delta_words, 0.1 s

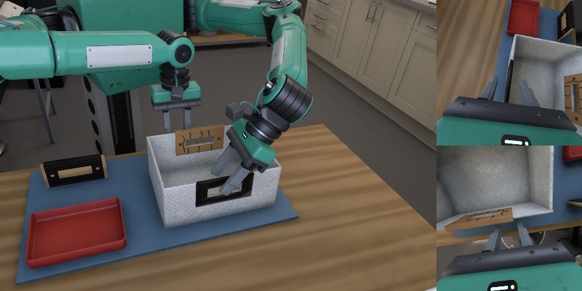R -79 482 730, 2 100 -4, -95 0 -32, 36. L 31 470 540, -54 82 -18, -31 0 95, 50. Camera 590, 3 58 81, 100 -5 0

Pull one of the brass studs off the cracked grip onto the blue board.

R down 10 near 4 tipaway 0 L left 6 down 9 near 2 tipaway 0
